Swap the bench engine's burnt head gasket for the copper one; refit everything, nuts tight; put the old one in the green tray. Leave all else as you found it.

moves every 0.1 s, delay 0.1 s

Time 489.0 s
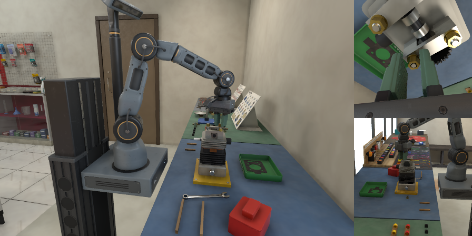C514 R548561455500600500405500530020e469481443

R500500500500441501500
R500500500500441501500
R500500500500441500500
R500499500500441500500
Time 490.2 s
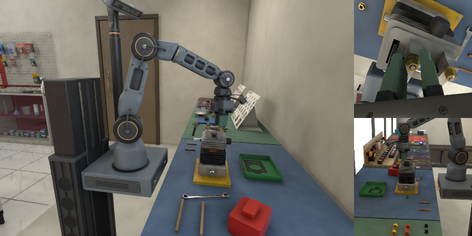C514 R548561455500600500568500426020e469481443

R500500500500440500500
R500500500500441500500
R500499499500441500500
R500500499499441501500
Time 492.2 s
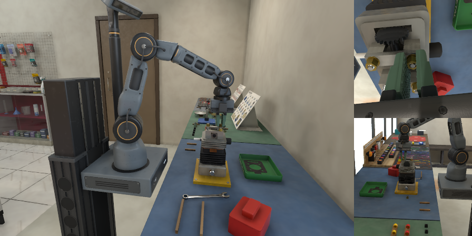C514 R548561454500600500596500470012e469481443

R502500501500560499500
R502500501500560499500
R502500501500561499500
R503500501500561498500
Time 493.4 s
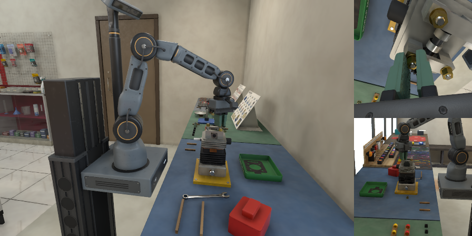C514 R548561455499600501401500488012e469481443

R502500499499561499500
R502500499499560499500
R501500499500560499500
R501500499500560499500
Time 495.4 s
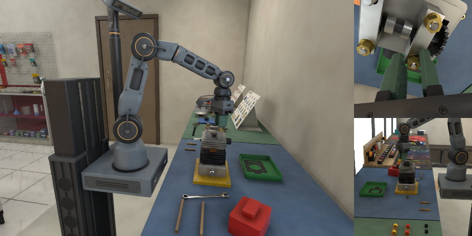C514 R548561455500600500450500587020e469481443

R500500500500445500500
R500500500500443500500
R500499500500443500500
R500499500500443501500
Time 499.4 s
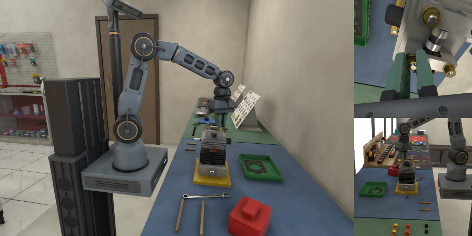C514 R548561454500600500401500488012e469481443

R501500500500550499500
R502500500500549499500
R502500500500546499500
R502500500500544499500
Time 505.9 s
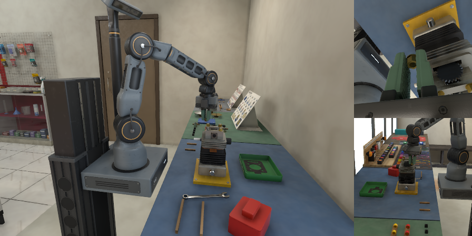C514 R535557472500600501599500486012e461480445

R495482450499452501500
R496485448499452501500
R497487449499452500500
R497494453500452500500
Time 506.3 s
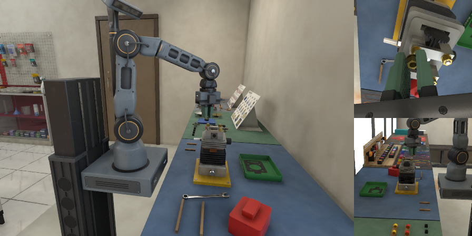C514 R533551454500600500589500546012e452479441

R498500461499456501500
R499504476499472501500
R500505491
hold
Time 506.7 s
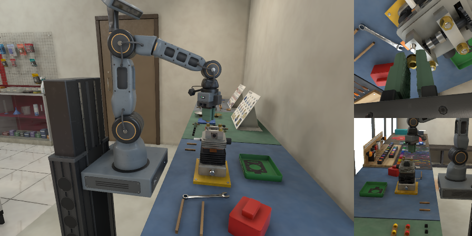C514 R532552443500600500562500579012e451479441

R501502500
hold
hold
R501504500
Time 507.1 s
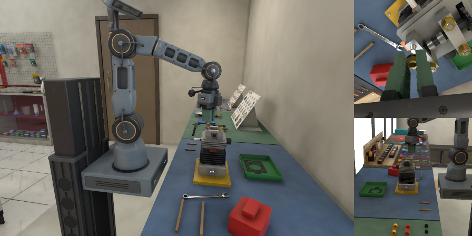C514 R533553443500600500562500578012e451479441

R501509499500499500500
R501511499
R500511500
R500511500
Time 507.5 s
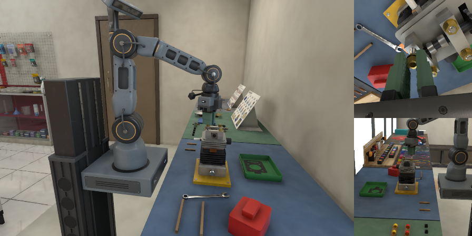C514 R533557443500600500561500579012e453479441

R500510500
R500507500
hold
hold
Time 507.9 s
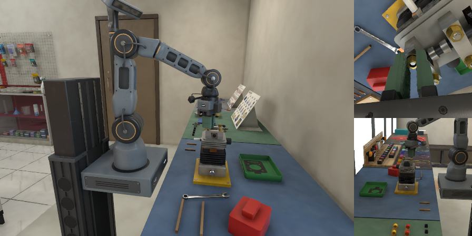C514 R533559442500600500561500579012e454479441

R501501500500525499500
R501501500500550499500
R501501500500560499500
R501501501500561499500
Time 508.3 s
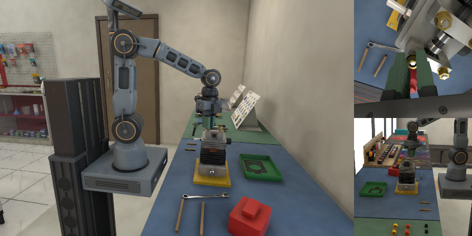C514 R533559442500600500597500523012e453479441

R501501501500561499500
R501501501500561499500
R501501501500562499500
R501501501500562499500
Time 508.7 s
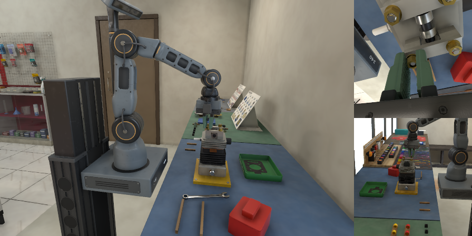C514 R533559442500600500585500448012e453479441

R502501501500561499500
R502501500500561499500
R502501500500561499500
R502501500500561498500
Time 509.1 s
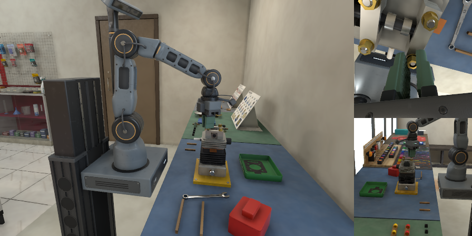C514 R532559443499600500502500400012e454479441

R502501500500562498500
R502501500500562499500
R502500500500561499500
R502500500500561499500
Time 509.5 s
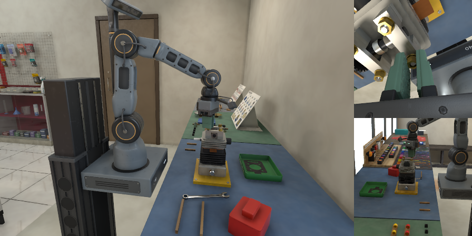C514 R532560443500600500423500436012e453479441

R502500500500561499500
R502500500500561499500
R502500500500562499500
R501500500500562499500
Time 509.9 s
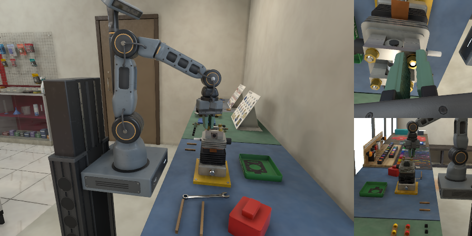C514 R533560443499600500400499509012e454479441

R501500500499561499500
R501500500499561499500
R501500500500561499500
R501500500500557499500
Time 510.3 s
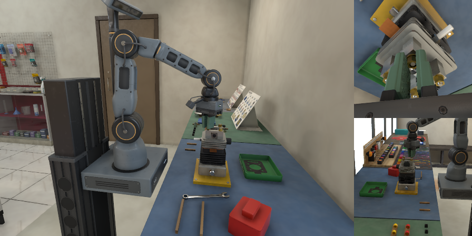C514 R533560443500600500454500589012e454479441

R501500500500536499500
hold
hold
hold
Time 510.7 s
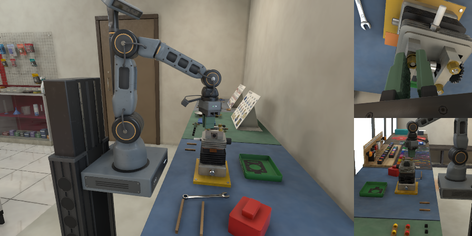C514 R533560443500600500474500597012e454479441

R501500500500500500510
R501500500500500500508
hold
hold
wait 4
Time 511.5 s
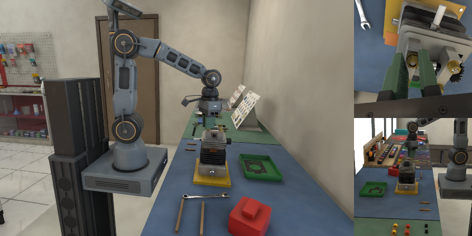C514 R533560443500600500474500597020e454479441

R499500500500487500500
R500500500500464500500
R500500500500447500500
R500500500500441500500
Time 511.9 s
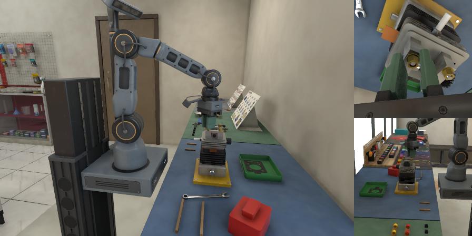C514 R533560443500600500435500576020e454479441

R500500500500441500500
R500500500500441500500
R500500500500441501500
R500500499500440501500
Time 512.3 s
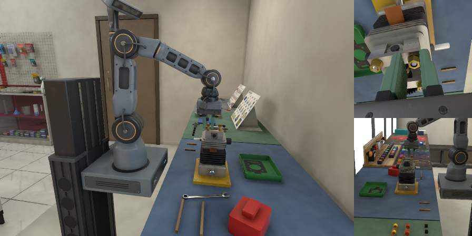C514 R533560443500600500400500499020e454479441

R500500499500440500500
R500500500500441500500
R500500500500441501500
R500500500500441501500
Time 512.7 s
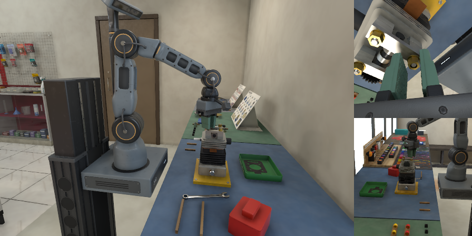C514 R533560443500600500446500416020e454479441

R500500500500441500500
R500500500500441500500
R500500500500441500500
R500500500500441501500
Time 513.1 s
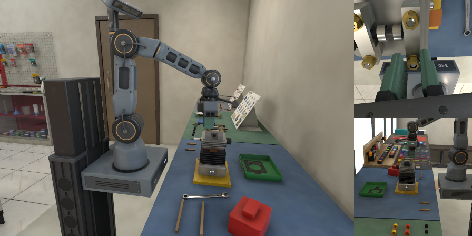C514 R533560443500600501529500404020e454479441

R500499500499440501500
R500500500500440500500
R500500500500441500500
R500500500500441500500
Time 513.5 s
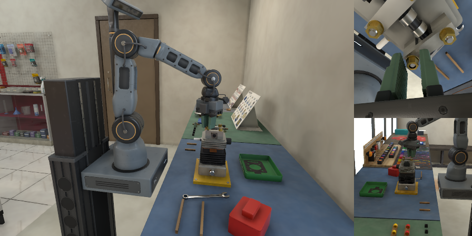C514 R533560443500600500592500461020e453479441

R500500500500441500500
R500500500500441501500
R500500500500441501500
R500500500500440500500
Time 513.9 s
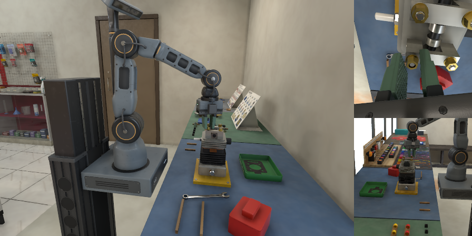C514 R533560443500600500589500545020e454479441

R500500500500453500480
R500500499500477500500
hold
R500500500
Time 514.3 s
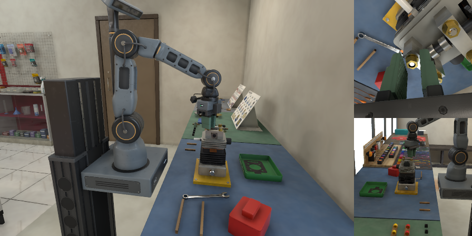C514 R533560442500600500570500571018e454479441

hold
hold
R500500501500513500500
R500500501500536500500
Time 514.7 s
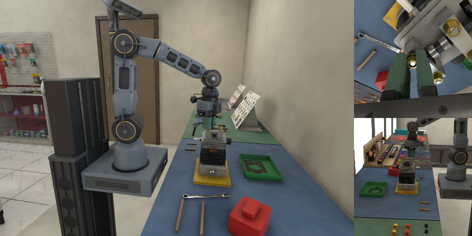C514 R533560442500600500580500561012e454479441

R500500501500553499500
R500500501500559499500
R501500501500560499500
R501500501500560500500
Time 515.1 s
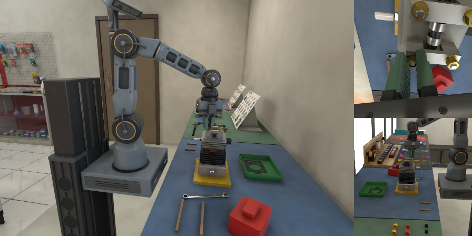C514 R533560442500600500598500480012e453479441

R501500501500560499500
R502500501500561499500
R502500501500561499500
R502500501500560499500
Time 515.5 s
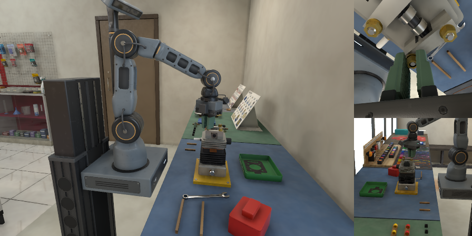C514 R532560442499600500557500418012e454479441

R502500501500560499500
R503500501500560498500
R503500500500560498500
R503500500500560499500
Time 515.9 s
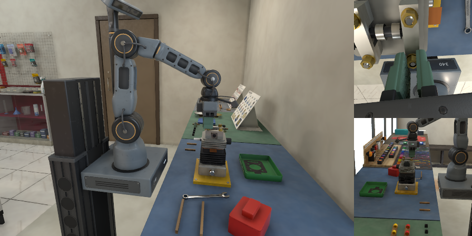C514 R532560443500600500474500403012e454479441

R503500500500560499500
R503500500500560499500
R502500499499560499500
R502500499499561499500
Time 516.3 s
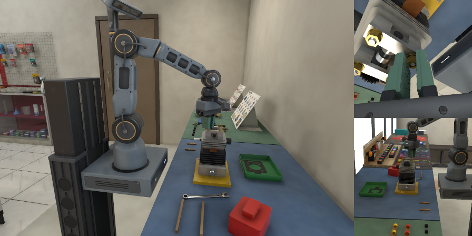C514 R532560443499600500405499468012e454479441

R502500499499561498500
R502500499500560499500
R501500499500560499500
R501500499499560499500
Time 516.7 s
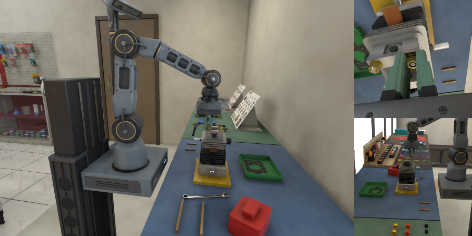C514 R533560443500600501410499543012e454479441

R501500499499560499500
R501500499500559499500
R500500499500546499500
R500500499500523499500
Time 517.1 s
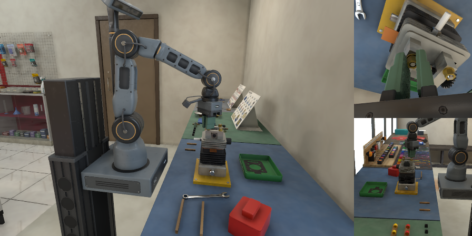C514 R533560443500600500468500595012e454479441

R500500500500507500500
hold
hold
R500500500500499500510
R500500500500499500508
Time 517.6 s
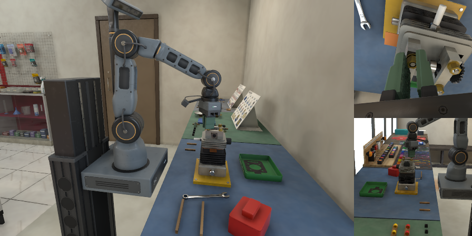C514 R533560443500600500474500597012e454479441

hold
hold
hold
hold
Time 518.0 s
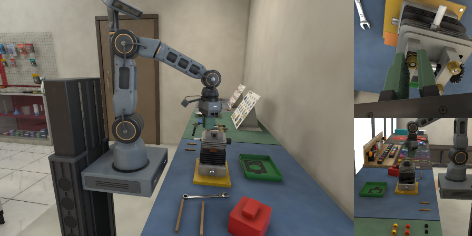C514 R533560443500600500474500596020e454479441

R500500500500487500500
R500500500500464500500
R500500500500448500500
R500500499500442500500
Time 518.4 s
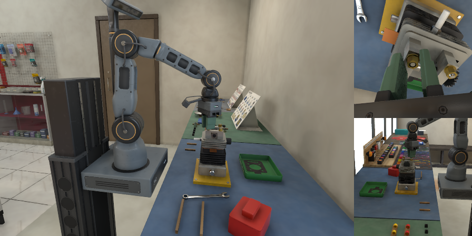C514 R533560443500600500443500582020e454479441

R500499499499441501500
R500499500499440501500
R500500500500440501500
R500501500500441500500
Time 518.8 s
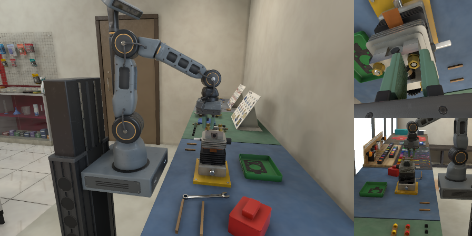C514 R533560443500600500400500509020e454479441

R500500500500441500500
R500500500500441501500
R500500500500441501500
R500500500500441501500
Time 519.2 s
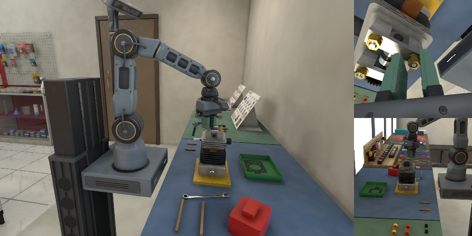C514 R533560443500600500437500423020e454479441

R500500500500441501500
R500500500500440500500
R500500500500440500500
R500499500500441501500
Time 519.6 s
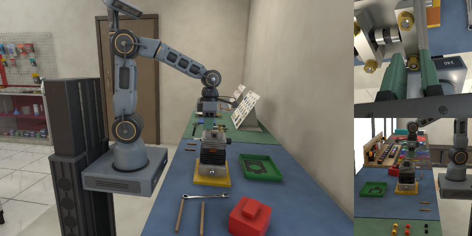C514 R533560443501600500508500400020e453479441

R500500500500441501500
R500500500500441500500
R500500499500441500500
R500500500500441501500
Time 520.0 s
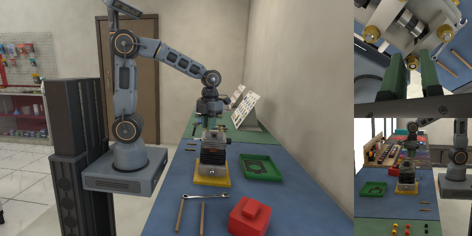C514 R533560443500600500581500442020e453479441

R500500500500441501500
R500500500500440500500
R500500500500440500500
R500500500500441500500
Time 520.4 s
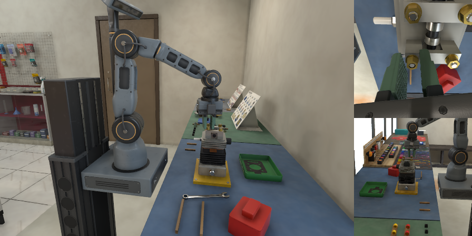C514 R533560443500600500593500536020e454479441

R500500500500454500480
R500500500500477500500
hold
hold
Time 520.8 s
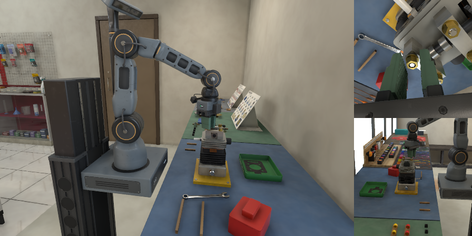C514 R533560443500600500570500571014e454479441

hold
hold
R501500500500513500500
R501500500500536500500
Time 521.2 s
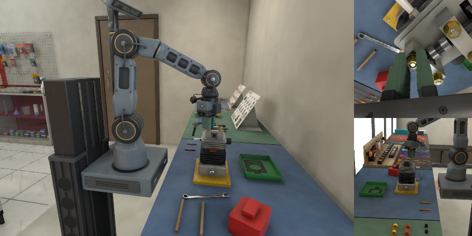C514 R533560442500600500575500566012e454479441

R501500500500553499500
R501500501500559499500
R501500501500560499500
R501500501500561499500
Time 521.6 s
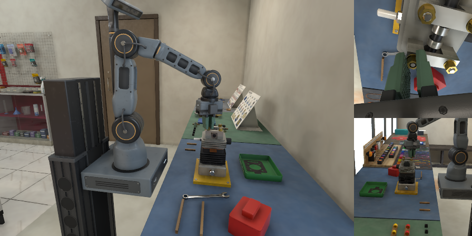C514 R533560442500600500600500491012e454479441

R501500501500561499500
R501500501500560499500
R502500501500560499500
R502500500500560499500
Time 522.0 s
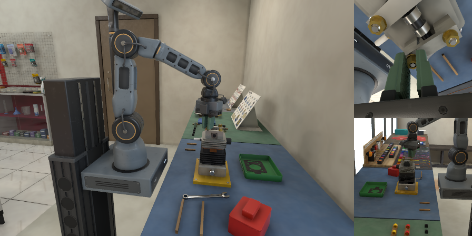C514 R532560442500600500557500418012e454479441

R502500500500560499500
R502500500500560499500
R502500500500561499500
R502500500499561498500
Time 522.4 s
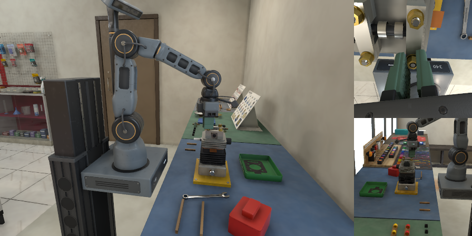C514 R532560443499600501474500403012e454479441

R502500500499560499500
R502500500500560499500
R502500500500560499500
R502500500500560499500
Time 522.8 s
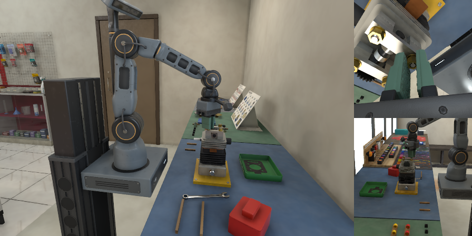C514 R532560443499600500414500448012e454479441

R502500500500561499500
R501500500499561498500
R501500499499560498500
R501500500500560499500
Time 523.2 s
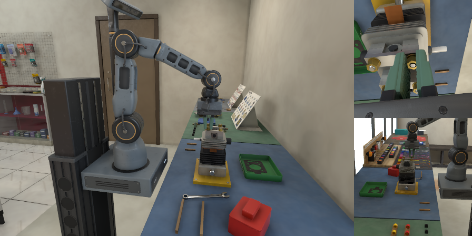C514 R533560443500600500406500533012e454479441

R501500500500560499500
R501500500500559499500
R501500500500546499500
R501500500500523499500
